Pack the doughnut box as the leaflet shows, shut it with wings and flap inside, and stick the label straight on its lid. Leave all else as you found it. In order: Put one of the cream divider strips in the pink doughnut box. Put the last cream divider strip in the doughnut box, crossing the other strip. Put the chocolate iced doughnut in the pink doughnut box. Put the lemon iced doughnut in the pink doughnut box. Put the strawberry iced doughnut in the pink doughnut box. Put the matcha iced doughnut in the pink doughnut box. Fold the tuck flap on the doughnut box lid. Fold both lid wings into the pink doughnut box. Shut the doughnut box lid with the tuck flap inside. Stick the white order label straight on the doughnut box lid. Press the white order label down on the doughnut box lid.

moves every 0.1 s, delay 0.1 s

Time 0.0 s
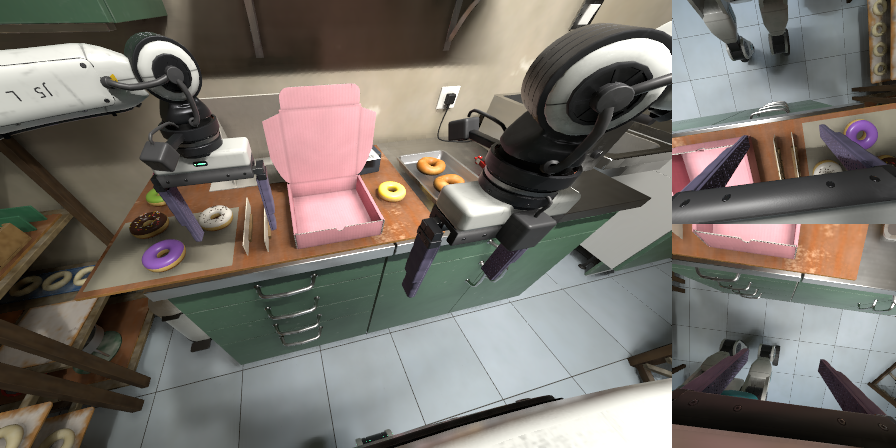C545 R542576299500600500598500521128e608486272 L449580329500600500402500479128e396514276 E488545

hold
R500497500 L500497500
R500491500e500491500 L500491500e500491500
R500486500e500485501 L500486500e500485500
R500488500e500485501 L500487500e500486500
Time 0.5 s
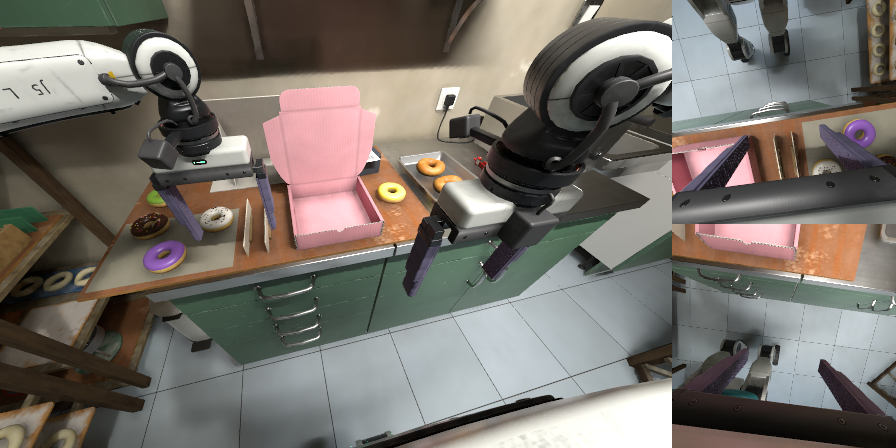C545 R542576299500600500598500521128e608487271 L449579329500600500402500479128e396515276 E488545

R500494500
hold
R500500500 L500500500
hold
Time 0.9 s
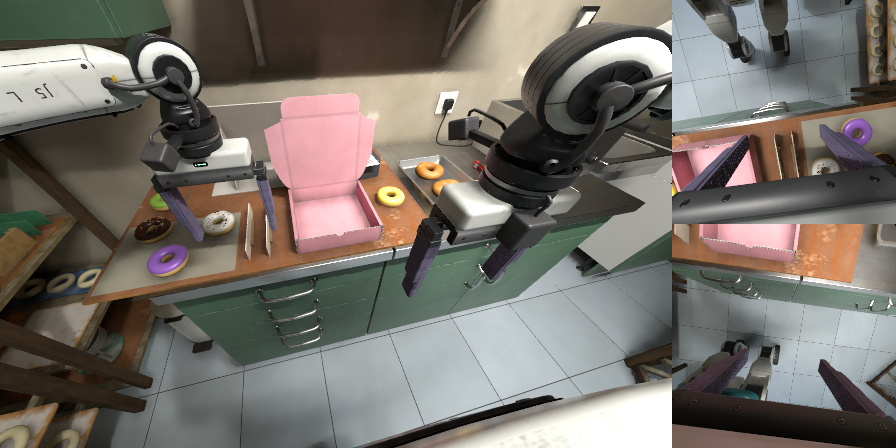C545 R542576299500600500598500521128e608486272 L449580329500600500402500479128e396514276 E488545

hold
L495499496500494500460
L489498490500487500460
L481497481500478500460
